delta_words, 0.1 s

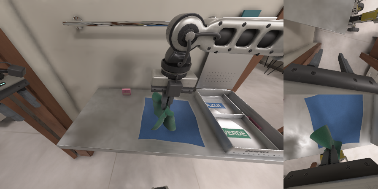R 81 232 227, -1 100 0, 100 1 -6, 4. L -397 250 220, 12 99 0, -6 0 -100, 51. Base. Head -6 39. Camera 372, 0 63 78, 100 0 0

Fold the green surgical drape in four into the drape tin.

R right 50 down 1 near 11 tipaway 0 close 4 L right 0 tipaway 0 B500500500 E500500
